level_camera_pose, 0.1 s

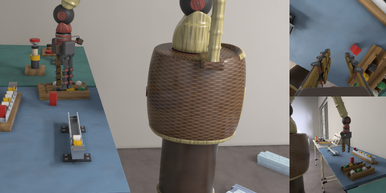R -301 551 1808, 0 100 -1, -74 0 68, 40. Camera 668, 2 31 95, 100 -7 0
R425638702500600499426500568040

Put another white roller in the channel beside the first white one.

R420638717499600500436500577040
